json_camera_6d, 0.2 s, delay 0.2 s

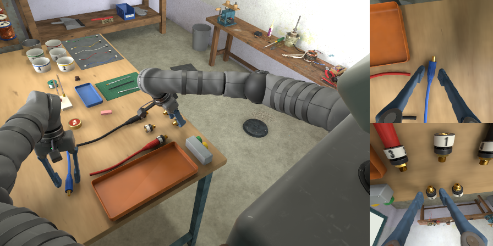R -31 -18 997, 29 46 84, -64 -56 53, 44. L -365 175 771, 1 85 52, -95 17 -27, 38. Camera 711, 6 -72 -69
{"right": {"position": [-0.031, -0.018, 0.997], "rotation": [-0.715, 0.686, -0.133, -0.636, -0.561, 0.530], "gripper": 0.044}, "left": {"position": [-0.365, 0.175, 0.771], "rotation": [0.317, 0.493, -0.810, -0.948, 0.173, -0.266], "gripper": 0.038}}

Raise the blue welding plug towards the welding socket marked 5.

{"right": {"position": [-0.031, -0.011, 1.004], "rotation": [-0.715, 0.686, -0.133, -0.637, -0.561, 0.529], "gripper": 0.044}, "left": {"position": [-0.366, 0.183, 0.777], "rotation": [0.317, 0.493, -0.810, -0.949, 0.173, -0.265], "gripper": 0.038}}
